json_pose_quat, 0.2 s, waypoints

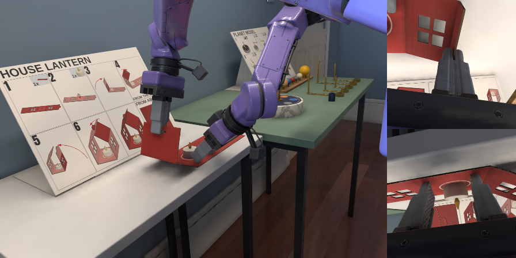R 510 -63 20, 71 -5 -70, 7 100 0, 50. L 565 33 107, 3 31 -95, 7 95 31, 1. Base. Camera 115 566 337, 53 -79 -32, -84 -53 -7
{"right": {"position": [0.510, -0.063, 0.020], "rotation": [0.386, 0.034, 0.922, -0.015], "gripper": 0.050}, "left": {"position": [0.565, 0.033, 0.107], "rotation": [0.008, 0.036, 0.987, 0.157], "gripper": 0.001}, "base": [0.000, 0.000, 0.000]}

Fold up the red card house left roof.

{"right": {"position": [0.510, -0.064, 0.015], "rotation": [0.381, 0.035, 0.924, -0.015]}, "left": {"position": [0.566, 0.044, 0.114], "rotation": [0.004, 0.036, 0.998, 0.053]}}
